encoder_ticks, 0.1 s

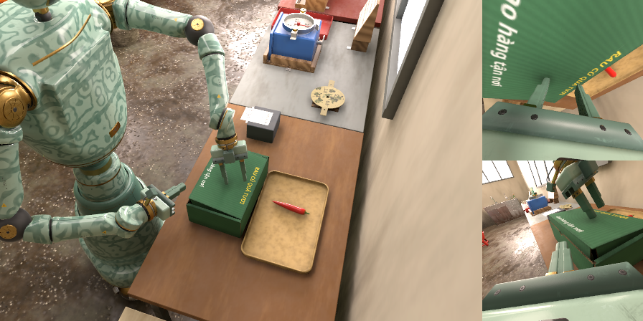R joints 7 35 -35 97 -71 38 -103, 410 -82 124, 40 90 -18, 91 -41 0, 0. L joints 92 10 -124 73 95 -36 10, 566 0 134, 32 -33 -89, 91 38 18, 50. Torso joints 403. Base. Camera 812 -713 1113, -20 62 -76, 95 31 1
2131,2448,1649,3150,1237,2476,871,0,3091,2156,642,2873,3124,1640,2167,50,403,0,0,2048

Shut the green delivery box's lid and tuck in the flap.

2132,2448,1649,3149,1237,2477,870,0,3079,2153,638,2868,3112,1646,2169,50,403,0,0,2048
